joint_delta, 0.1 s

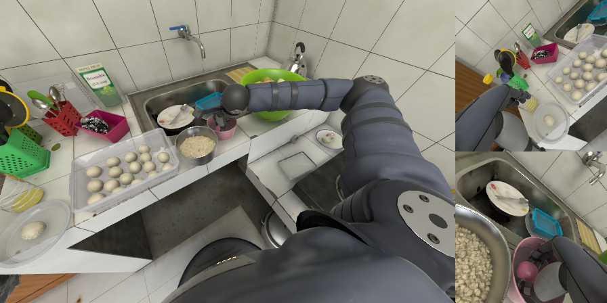R joints 88 51 -92 119 51 -78 73, 536 -189 218, 1 -5 -100, 100 -3 1, 27, tips 21 26 125, 21 67 126, 4 67 126, -10 37 59, -21 38 54. L joints 21 80 35 137 97 -110 43, 321 351 423, 0 0 -100, -100 0 0, 96, tips 15 12 123, 21 -106 124, 4 -106 125, -13 -107 122, -28 -104 102. Torso joints 514. Head -24 52. Camera 119 -31 639, 56 -25 -79, -41 -91 0

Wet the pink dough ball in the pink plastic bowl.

R474539526503521576508498t500501500i500499500m500500500r500500500l500500500 E501500
